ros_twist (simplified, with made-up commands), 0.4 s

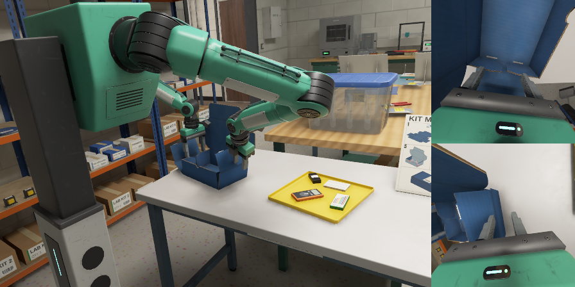R 510 -121 99, 30 29 -91, -13 -93 -34, 38. L 549 172 85, 1 0 -100, -99 12 -1, 85. Base. Camera -438 -880 590, 70 65 -31, 66 -75 -9

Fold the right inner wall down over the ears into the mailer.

right_twist: {linear: {x: 0.008, y: 0.096, z: -0.018}, angular: {x: -0.09, y: -0.56, z: -0.20}}
right_gripper: {position: 0.038}
left_twist: {linear: {x: 0.000, y: 0.000, z: 0.000}, angular: {x: 0.00, y: 0.00, z: 0.00}}
left_gripper: {position: 0.086}
cmd_vel: {linear: {x: 0.000, y: 0.000}, angular: {z: 0.000}}
